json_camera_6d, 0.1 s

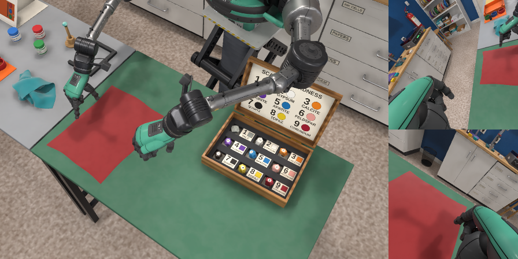R -390 -82 1309, 9 60 79, -58 68 -45, 61, tips 15 -6 124, 15 97 126, 6 44 74, -10 41 66, -21 39 59. L -103 50 927, -1 53 85, 100 -2 3, 40, tips 15 -9 125, 15 -84 126, 6 -44 75, -10 -40 66, -22 -39 59. Base. Camera 1122, 0 -54 -84
{"right": {"position": [-0.390, -0.082, 1.309], "rotation": [0.808, 0.420, -0.412, -0.582, 0.679, -0.448], "gripper": 0.061, "thumb": [0.015, -0.006, 0.124], "index": [0.015, 0.097, 0.126], "middle": [0.006, 0.044, 0.074], "ring": [-0.010, 0.041, 0.066], "little": [-0.021, 0.039, 0.059]}, "left": {"position": [-0.103, 0.050, 0.927], "rotation": [-0.035, -0.845, 0.534, 0.999, -0.023, 0.029], "gripper": 0.040, "thumb": [0.015, -0.009, 0.125], "index": [0.015, -0.084, 0.126], "middle": [0.006, -0.044, 0.075], "ring": [-0.010, -0.040, 0.066], "little": [-0.022, -0.039, 0.059]}, "base": [0.000, 0.000, 0.000]}

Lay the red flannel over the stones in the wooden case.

{"right": {"position": [-0.395, -0.085, 1.311], "rotation": [0.803, 0.425, -0.417, -0.589, 0.675, -0.445], "gripper": 0.045, "thumb": [0.015, 0.008, 0.124], "index": [0.015, 0.091, 0.126], "middle": [0.006, 0.044, 0.074], "ring": [-0.010, 0.041, 0.066], "little": [-0.022, 0.040, 0.058]}, "left": {"position": [-0.122, 0.040, 0.966], "rotation": [-0.147, -0.842, 0.519, 0.989, -0.118, 0.089], "gripper": 0.040, "thumb": [0.015, -0.009, 0.125], "index": [0.015, -0.084, 0.126], "middle": [0.006, -0.044, 0.075], "ring": [-0.010, -0.040, 0.067], "little": [-0.021, -0.039, 0.059]}, "base": [0.000, 0.000, 0.000]}
